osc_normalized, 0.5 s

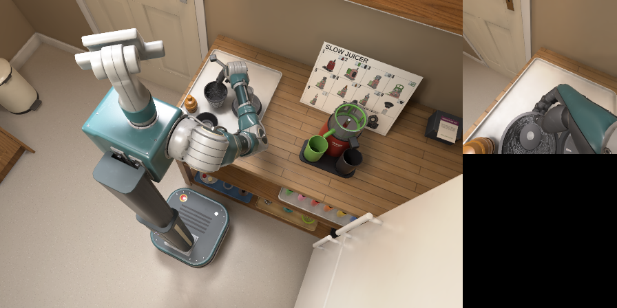R 555 63 899, -33 37 -87, 94 17 -28, 0, tips 15 41 124, 23 51 125, 7 53 125, -10 40 63, -21 39 56. Base. Camera -212 -374 2151, 35 17 -92, 43 -90 0

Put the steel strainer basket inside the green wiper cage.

[0.008, -0.023, 0.418, 0.000, 0.000, 0.000, 1.00, 0.000, 0.000, 0.000, 0.000, 0.000, 0.000, 0.000, 0.000, 0.000, 0.001, 0.002, -0.026, -0.004, 0.005, -0.021, 0.000, 0.000, 0.000]
